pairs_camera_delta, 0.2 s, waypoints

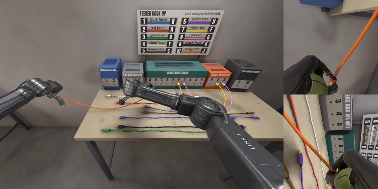R 66 14 645, 70 49 53, -15 -62 77, 0, tips 15 42 123, 17 51 124, 7 44 68, -10 40 60, -21 39 55. L -541 5 646, -69 45 56, -23 60 -76, 4, tips 16 -34 124, 15 -62 125, 7 -45 63, -10 -43 55, -22 -42 51. Base. Camera 516, 0 -79 -62

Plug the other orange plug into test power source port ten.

R: position x=-1 y=-6 z=-4 rotation rx=+0.0 ry=+0.1 rz=+0.0 thumb thumb_x=+2 thumb_y=+17 thumb_z=-7 index index_x=+3 index_y=-15 index_z=-7 middle middle_x=+0 middle_y=+0 middle_z=-3 ring ring_x=+0 ring_y=+0 ring_z=-2 little little_x=+0 little_y=+0 little_z=-1 | L: position x=+1 y=-3 z=-3 grip=-4 thumb thumb_x=+3 thumb_y=-29 thumb_z=-13 index index_x=+6 index_y=+30 index_z=-15 ring ring_x=+0 ring_y=+0 ring_z=+0 little little_x=+0 little_y=+0 little_z=+0 | base forward=+0 left=+0 turn_left=+0.0
